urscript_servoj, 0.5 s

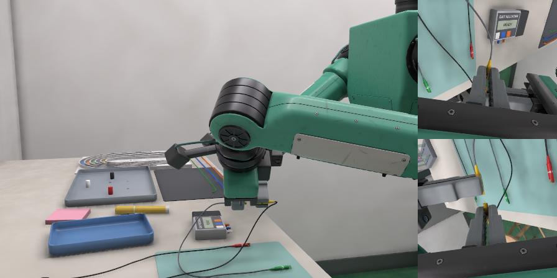R joints 53 -17 -64 76 -126 61 78, 493 381 100, 3 77 -64, -6 -64 -77, 5. L joints 34 64 -28 94 -70 91 16, 535 393 102, -6 -66 -75, -4 -75 66, 5. Torso joints 584. Camera 616 1059 306, -5 -99 -15, -100 5 -1
servoj([0.9261, -0.2920, -1.1174, 1.3188, -2.1964, 1.0677, 1.3602]) # right
rq_move(244) # right
servoj([0.5969, 1.1240, -0.4821, 1.6405, -1.2218, 1.5818, 0.2754]) # left
rq_move(243) # left
set_torso([0.584])

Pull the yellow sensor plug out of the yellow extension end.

servoj([0.9179, -0.2903, -1.1261, 1.3399, -2.2096, 1.0710, 1.3791]) # right
rq_move(254) # right
servoj([0.5952, 1.1253, -0.4819, 1.6421, -1.2212, 1.5807, 0.2753]) # left
rq_move(255) # left
